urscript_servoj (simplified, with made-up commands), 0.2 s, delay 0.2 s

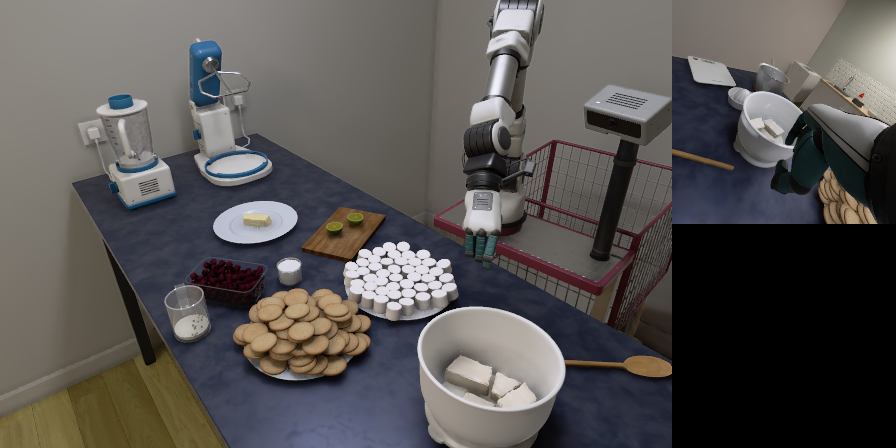R joints -25 8 0 115 31 13 -30, 780 174 195, 9 14 -99, 87 47 15, 15, tips 17 26 106, 17 68 108, 6 44 75, -10 40 66. Camera 1478 556 739, -56 -65 -51, -74 67 -5
servoj([-0.4286, 0.1411, -0.0074, 2.0075, 0.5356, 0.2310, -0.5242])
rq_move(215)
set_thumb([0.017, 0.026, 0.106])
set_index([0.017, 0.068, 0.108])
set_middle([0.006, 0.044, 0.075])
set_ring([-0.010, 0.040, 0.066])

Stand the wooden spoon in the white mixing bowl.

servoj([-0.5623, 0.2397, 0.0285, 2.0491, 0.4731, 0.1159, -0.5096])
rq_move(216)
set_thumb([0.017, 0.025, 0.107])
